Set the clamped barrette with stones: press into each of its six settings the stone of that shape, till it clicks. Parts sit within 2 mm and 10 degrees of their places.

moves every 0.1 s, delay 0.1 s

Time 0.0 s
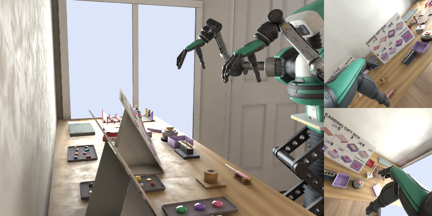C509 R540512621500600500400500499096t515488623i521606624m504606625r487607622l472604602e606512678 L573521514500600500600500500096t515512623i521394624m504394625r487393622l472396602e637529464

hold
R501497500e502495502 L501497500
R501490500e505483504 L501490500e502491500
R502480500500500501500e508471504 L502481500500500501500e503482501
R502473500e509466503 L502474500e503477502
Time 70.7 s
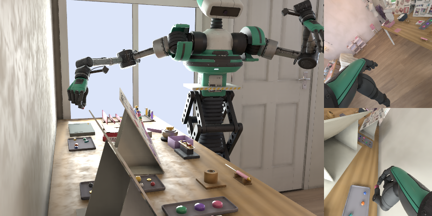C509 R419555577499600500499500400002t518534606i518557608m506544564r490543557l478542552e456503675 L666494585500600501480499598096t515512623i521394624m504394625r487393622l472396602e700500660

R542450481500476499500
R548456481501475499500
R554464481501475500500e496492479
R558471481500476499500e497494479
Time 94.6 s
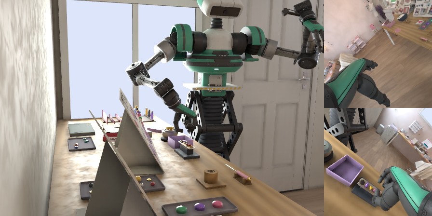C509 R529580558500600500594500534009t517530606i518564608m507544574r490540566l479539560e476523623 L666494585500600501480499598096t515512623i521394624m504394625r487393622l472396602e700500660

R488464501500505500500
R478446501500508501500
R472442502500511500500
R466444502500514500500
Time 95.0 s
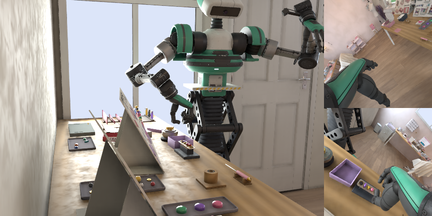C509 R525568559500600500596500528009t517529606i518564608m507544574r490540566l479539560e473522626 L666494585500600501481499598096t515512623i521394624m504394625r487393622l472396602e700500660

R462448503501516500500
R457452503501518500500
R453456504501519500500e475467525
R450460504500521500500e480475529
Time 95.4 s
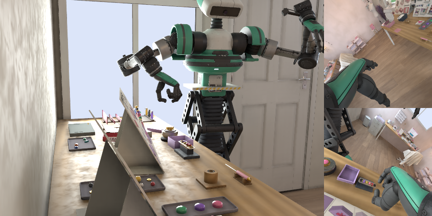C509 R510547560500600500600500507009t517529606i518564608m507544574r490540566l479539560e462510633 L666494585500600501481499598096t515512623i521394624m504394625r487393622l472396602e700500660

R447465505501523500500e489493527
R444470506501524500500
R441475507501526500500
R438481507501528501500
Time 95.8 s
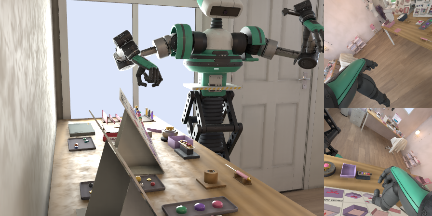C509 R489532562501600499597499476010t517529606i518564608m507544574r490540566l479539560e457506644 L666494585500600501480499598096t515512623i521394624m504394625r487393622l472396602e700500660

R437487507501529501500
R436494508501529501500
R437501509501530501500
R439508509501530501500e502509515
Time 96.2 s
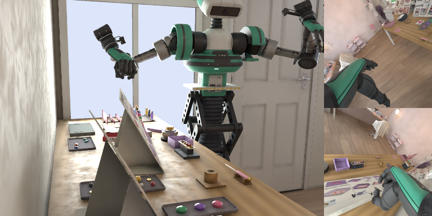C509 R464525565501600499580499440010t517529606i518564608m507544574r490540566l479539560e458511650 L666494585500600501481499598096t515512623i521394624m504394625r487393622l472396602e700500660

R442515509500531501500e503510515
R444523509500531501500e504511515
R446530509501531501500
R450538509501530501500
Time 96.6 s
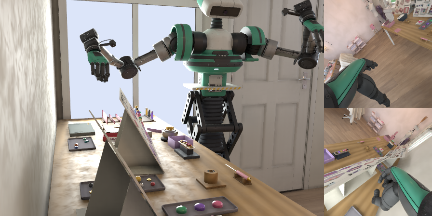C509 R440530568501600499548499412010t517529606i518564608m507544574r490540566l479539560e459515656 L666494585500600501481499598096t515512623i521394624m504394625r487393622l472396602e700500660

R454545509500529501500
R460553509500527501500
R466557509500525501500
R472561508500522501500
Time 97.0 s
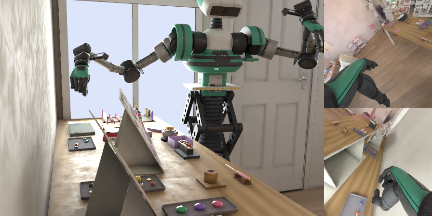C509 R421547572501600500510500401010t517529606i518564608m507544574r490540566l479539560e462521660 L666494585500600501481499598096t515512623i521394624m504394625r487393622l472396602e700500660

R478563507500520501500
R483565506500517501500
R487567505500513501500
R491564504500510501500
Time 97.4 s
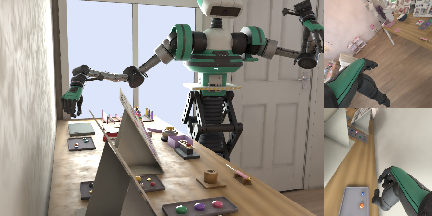C509 R411570575501600500482500402010t517529606i518564608m507544574r490540566l479539560e467528662 L666494585500600501481499598096t515512623i521394624m504394625r487393622l472396602e700500660

R494558504500507501500
R497547503
R499534501501501500500
R501521500
